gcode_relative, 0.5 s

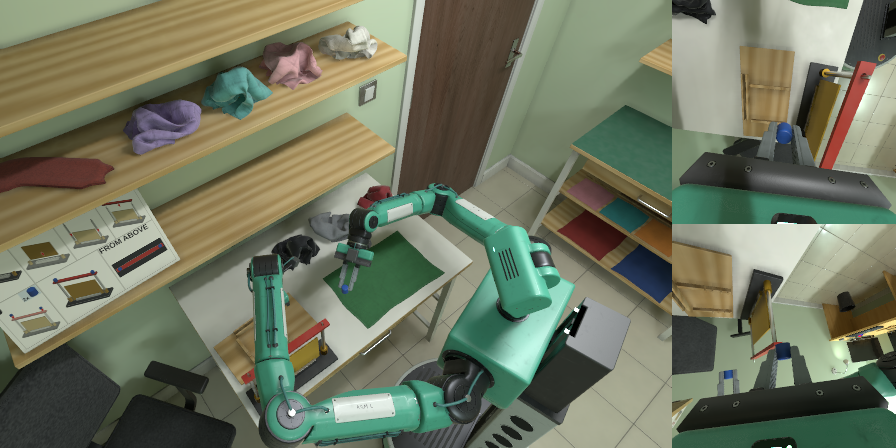R 489 104 253, -25 78 -57, -95 -30 0, 20. L 606 295 266, 1 1 -100, -96 28 -1, 21. Base. Camera 84 673 1405, 39 -50 -77, -80 -60 -1

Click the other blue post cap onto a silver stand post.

T1 G91 G1 X-0.9 Y60.2 Z7.7 A0.0 B0.0 C0.0 S0.0
T2 G91 G1 X-44.6 Y91.5 Z0.2 A-0.5 B0.2 C0.0 S0.2
